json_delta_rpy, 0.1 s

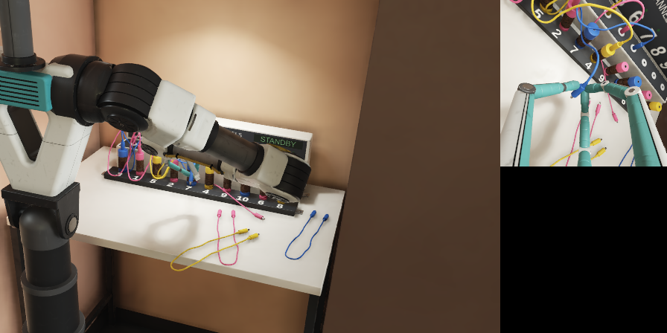R 508 -168 132, 59 -5 -80, 18 -97 19, 5, tips 0 -14 197, 4 6 196, -4 5 197. Base. Camera -887 -645 864, 88 19 -43, 25 -97 8

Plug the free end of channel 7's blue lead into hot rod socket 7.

{"arm": {"position": {"x": 11.6, "y": 8.3, "z": 3.4}, "rotation": {"roll": 0.9, "pitch": -6.8, "yaw": -0.1}, "grip": 0.19}}
